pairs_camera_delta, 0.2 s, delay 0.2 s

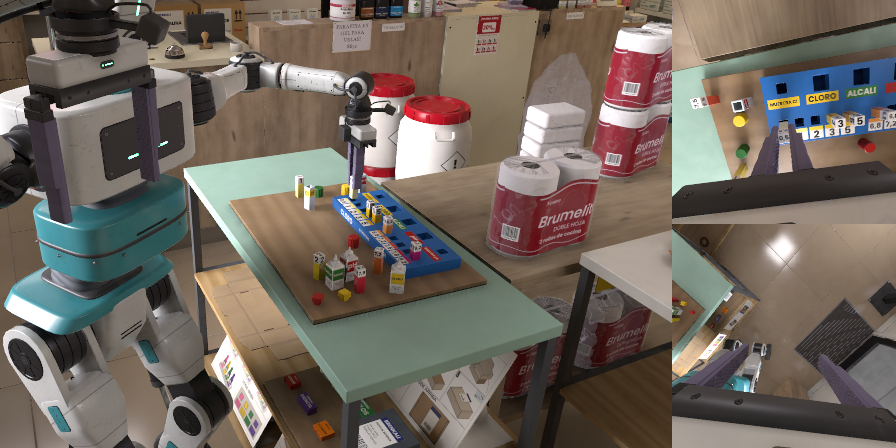R -269 -41 787, -3 89 45, -49 38 -78, 128. L 49 -109 1754, -4 89 45, 39 43 -81, 17. Base. Camera 788, 3 -89 -45

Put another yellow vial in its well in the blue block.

L: position x=+0 y=+13 z=+7 grip=-8 | base forward=+0 left=+0 turn_left=+0.0
